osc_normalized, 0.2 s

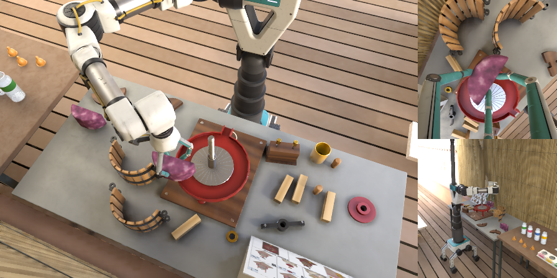R 524 -133 220, -2 0 -100, -100 -1 2, 56, tips 0 -46 199, 23 17 198, -23 17 198. Base. Camera 855 126 1091, -45 -18 -88, -33 94 -2

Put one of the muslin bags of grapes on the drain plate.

[-0.015, 0.281, -0.006, -0.002, -0.002, -0.046, 0.53, 0.000, 0.000, 0.000, 0.006, -0.001, 0.000, -0.013, -0.001, 0.000, 0.000, 0.000, 0.000]
